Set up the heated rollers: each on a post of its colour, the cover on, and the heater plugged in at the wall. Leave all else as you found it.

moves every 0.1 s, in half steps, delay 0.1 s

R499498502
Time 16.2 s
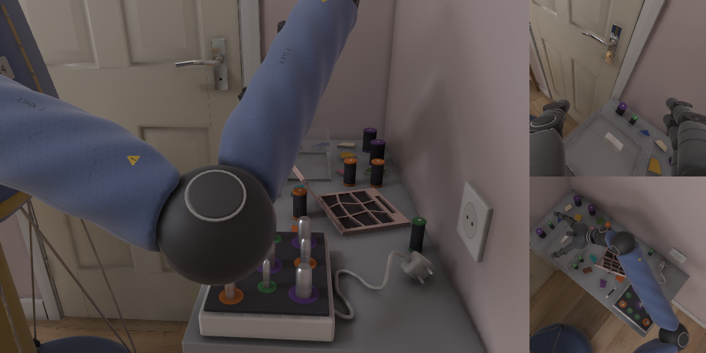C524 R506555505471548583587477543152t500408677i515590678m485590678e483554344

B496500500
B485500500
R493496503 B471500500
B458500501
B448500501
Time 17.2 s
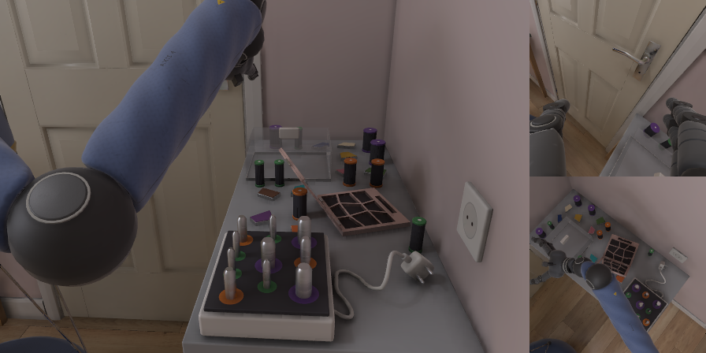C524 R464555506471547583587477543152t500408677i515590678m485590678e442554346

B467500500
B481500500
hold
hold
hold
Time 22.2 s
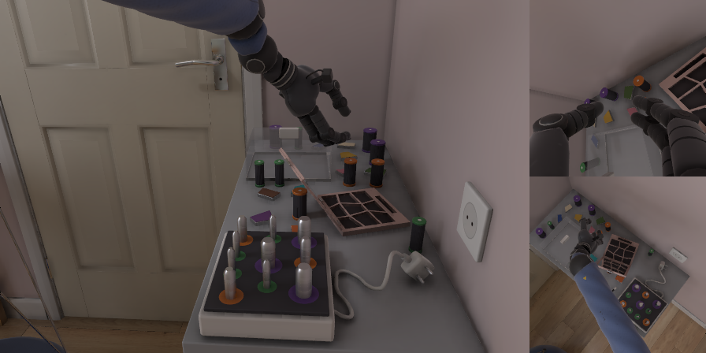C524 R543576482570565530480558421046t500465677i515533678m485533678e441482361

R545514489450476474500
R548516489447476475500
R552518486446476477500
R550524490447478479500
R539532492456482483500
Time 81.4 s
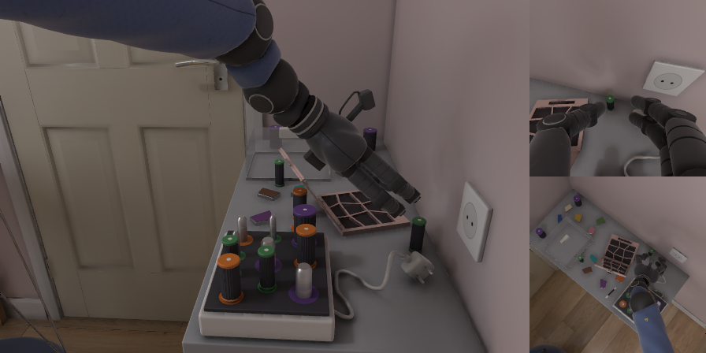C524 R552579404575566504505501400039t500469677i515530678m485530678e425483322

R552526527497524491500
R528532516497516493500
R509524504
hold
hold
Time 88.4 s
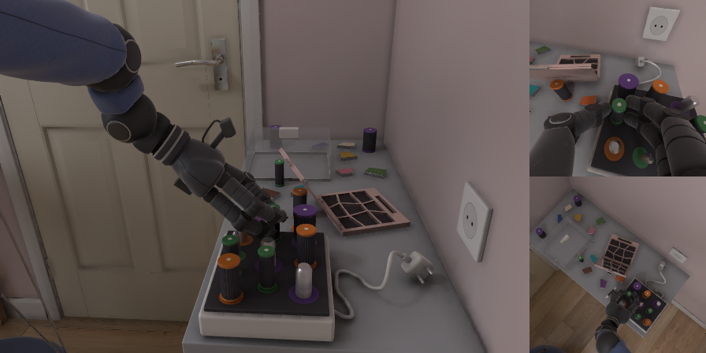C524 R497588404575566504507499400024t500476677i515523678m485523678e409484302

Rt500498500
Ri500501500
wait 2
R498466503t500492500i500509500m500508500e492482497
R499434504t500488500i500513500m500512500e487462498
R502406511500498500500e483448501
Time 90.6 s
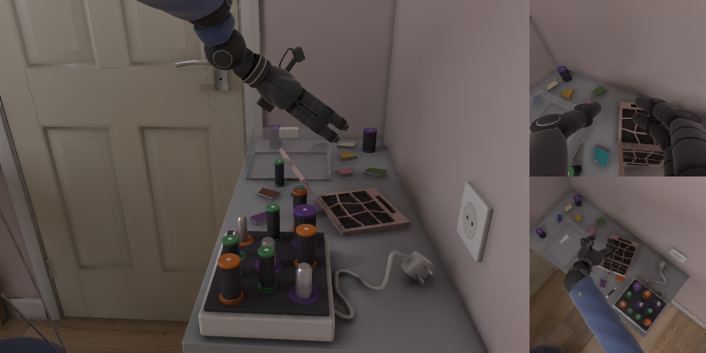C524 R533571469576562519525500403053t500461677i515537678m485537678e439476357

R554512600501490496500
R551514601502490497500
R552514599503492495500
R552514599503492495500
R554514600501492496500
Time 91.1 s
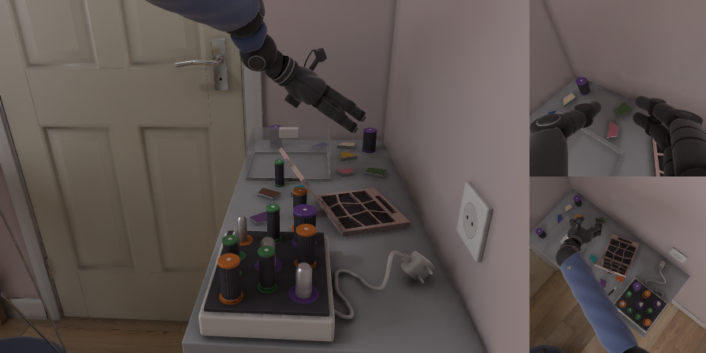C524 R547575496575561526532500405053t500461677i515537678m485537678e445484380

R555514598501492496500
R554516600502492497500
R553514597502492497500
R549516589502494497500
R542520578502496497500
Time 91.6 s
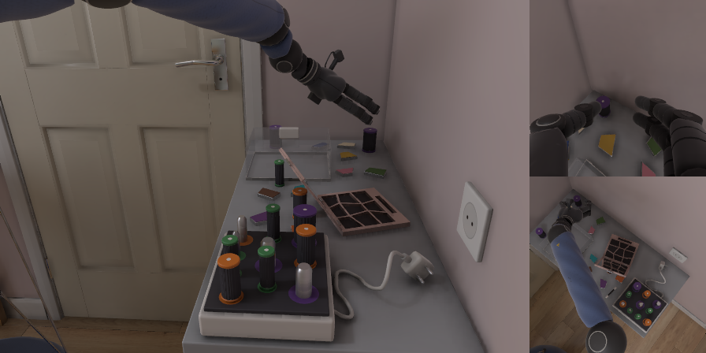C524 R562579522574559532539500408053t500461677i515537678m485537678e447493406

R529528555501496496500
R517532533
R507522512
hold
hold
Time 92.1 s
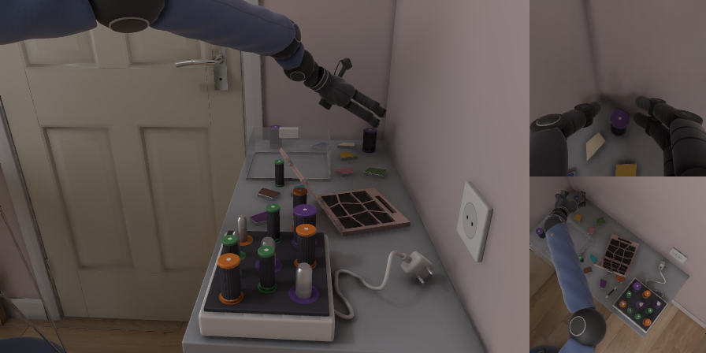C524 R568586533575558533541500409053t500461677i515537678m485537678e447500416

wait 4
R497498501
hold
hold
hold
R502516497
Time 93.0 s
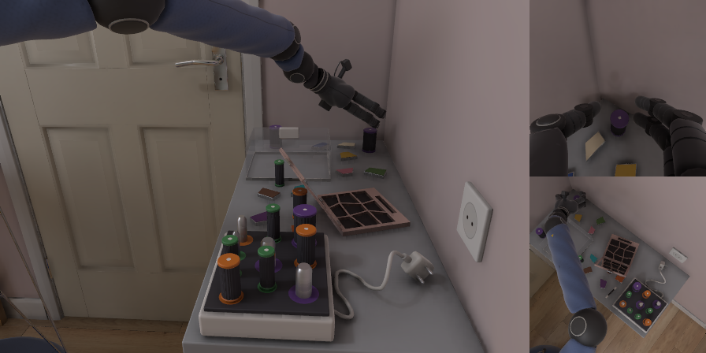C524 R567586533575558533541500409053t500461677i515537678m485537678e447500415

R505536496t500504500i500496500m500496500
R504550498t500503500i500498500m500498500
R500550500t500506498i500496499m500496499
R497542501t500502500i500499500m500499500
R496528502t500505499i500497499m500496499
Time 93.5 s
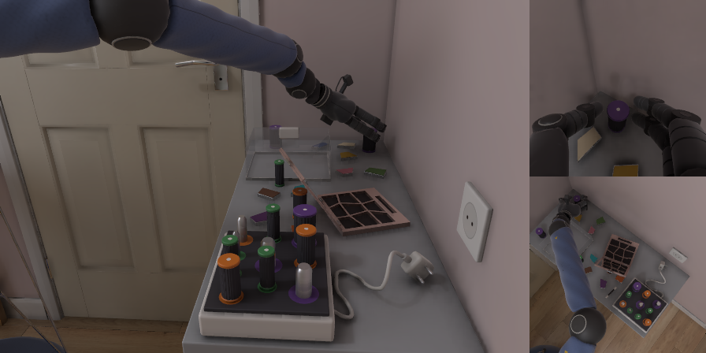C524 R569598532575558533541500409045t500466676i515534677m485534678e447507417

R497514501t500500501i500500501m500499500
Rt500498501i500499501
Rm500501501
Rt500504500i500496500m500497501
Rt500506500i500495500m500496501
Ri500494500m500495500
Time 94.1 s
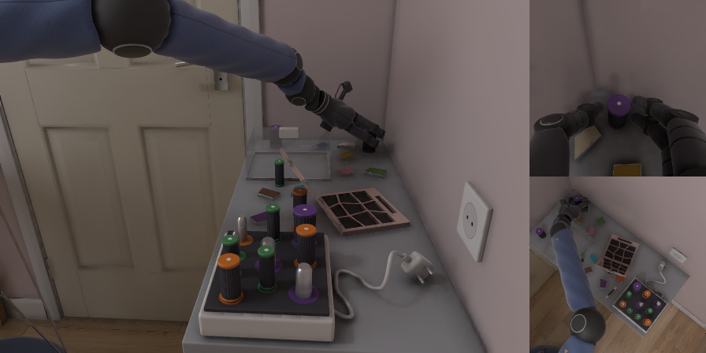C524 R568600532575558533541500409041t500468677i515532678m485532678e447509417

Rt500505500i500495500m500494500
Rt500505500i500495500m500494500
Rt500501500i500494500m500499500
Rt500504499i500497499m500497499
Rt500508497i500495498m500494498
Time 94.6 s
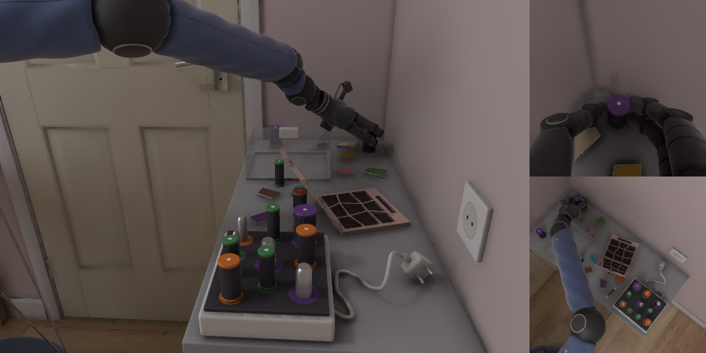C524 R568600532575558533541500409033t500472677i515526679m485527679e447509417

Rt500512496i500494497m500492497
hold
Ri500492498m500492498
hold
hold
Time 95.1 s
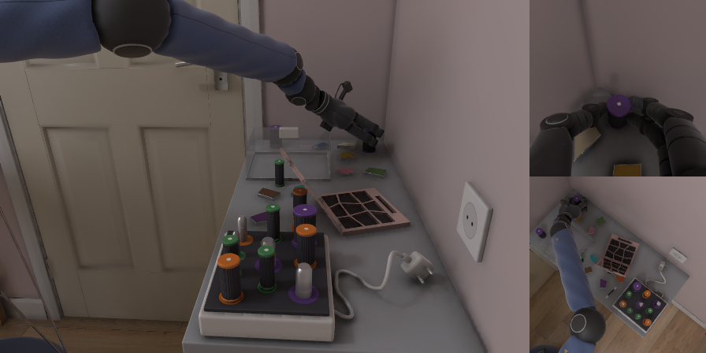C524 R568600532575558533541500409030t500473677i515526678m485526678e447509417

R495470497
R492440487
R484422463500504500500
R474430438502506501500
R466448413502506501500
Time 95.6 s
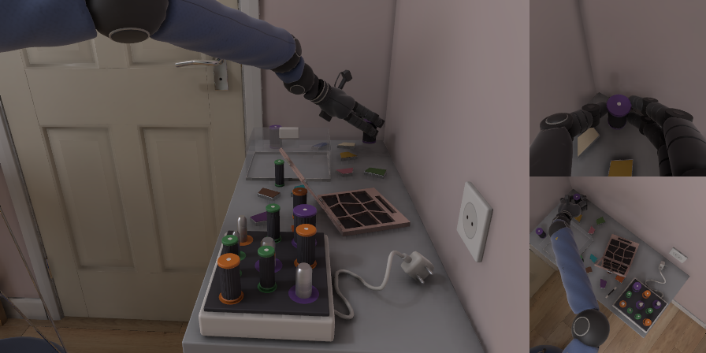C524 R566588527575557532539500408030t500473677i515526678m485526678e448498407

R462468401500506500500
R458482396499508502500
R457486398499510502500
R457486398499510502500
R457486398499510502500
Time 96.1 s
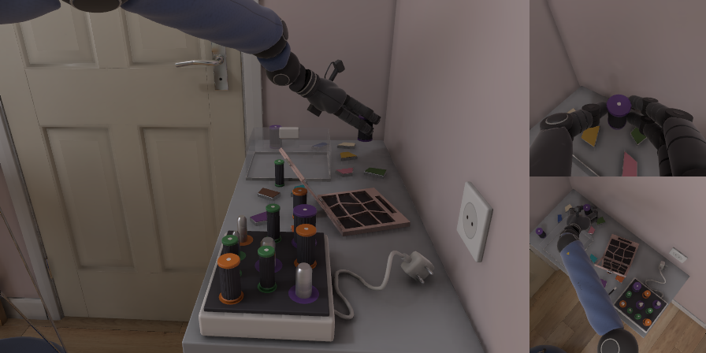C524 R556581500578557527532501405030t500473677i515526678m485526678e446489381

R458486396499510502500
R458486396500510500500
R458486396500510500500
R458486396499512502500
R459486399499512502500
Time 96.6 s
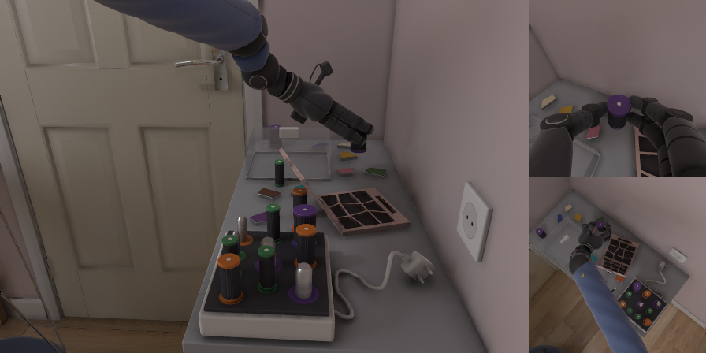C524 R546578472580557520524501403030t500473677i515526678m485526678e440483356

R459486399497512501500
R458486396497512501500e467484426
R458486396499512502500e464486424
R458484396499512502500e461488424
R457486398499512502500e458492422
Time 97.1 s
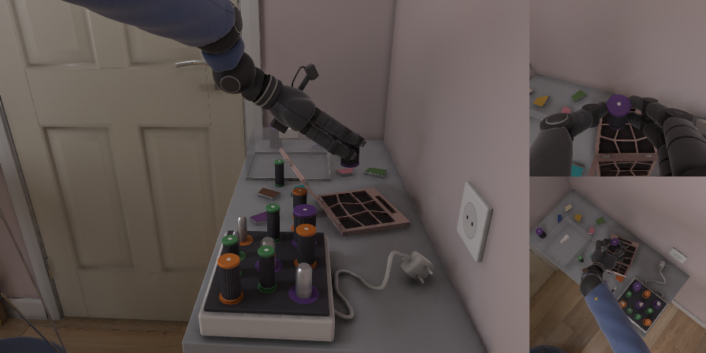C524 R535574445581557512514501401030t500473677i515526678m485526678e431479335

R457486398500512500500e457492427
R458486396500512500500
R458486396499512502500
R458484396499512502500
R460484397499512502500e443498427
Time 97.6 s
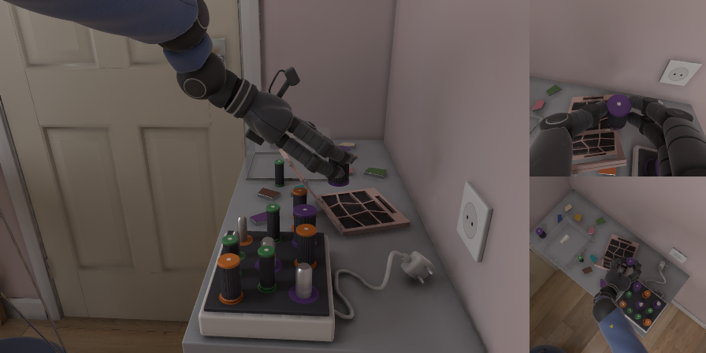C524 R525570417582557504504501400030t500473677i515526678m485526678e418476315

R460484397499510502500e438498426
R459484399498510499500e434502426
R457484398498510499500e430506425
R457486398499510502500e427512426
R459484402499508502500e423512428
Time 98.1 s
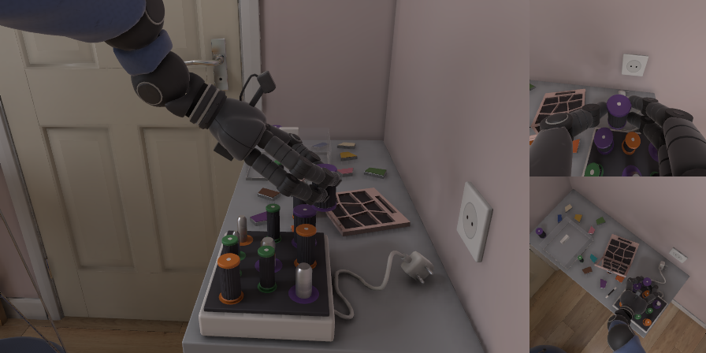C524 R515567391582557497496500400030t500473677i515526678m485526678e404476299

R464498412500508500500
R469514427500506500500
R480528454
R489534476498502499500
R494522494
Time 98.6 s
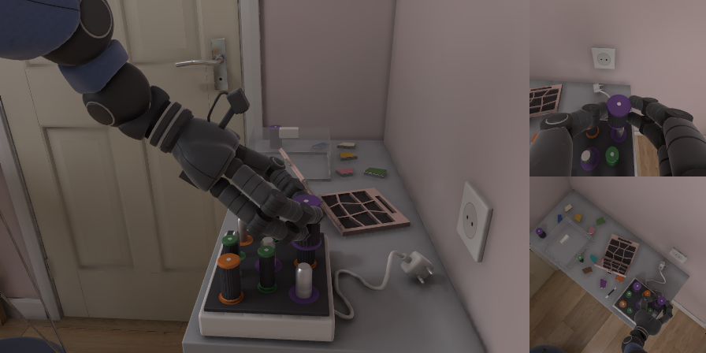C524 R507570369581558493490501400030t500473677i515526678m485526678e387483283

R497506501500502500500
R498496503
hold
hold
hold
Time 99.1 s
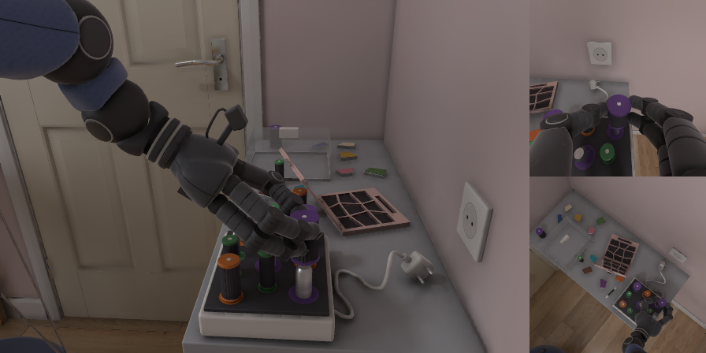C524 R507572369581558492489501401030t500473677i515526678m485526678e387483283

R499494504
R498494506
hold
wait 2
R498508503498500503500
R498520503498500506500e507502504
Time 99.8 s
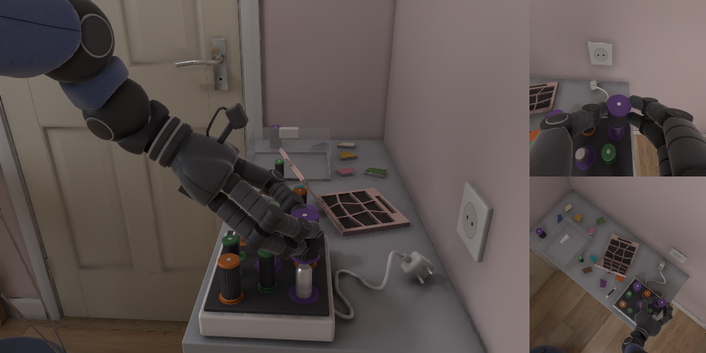C524 R507573369581558491489500401030t500473677i515526678m485526678e388483284

R498528503e506510502
R497530501e502518497
R497534501e502520497
R497538501
R498534503
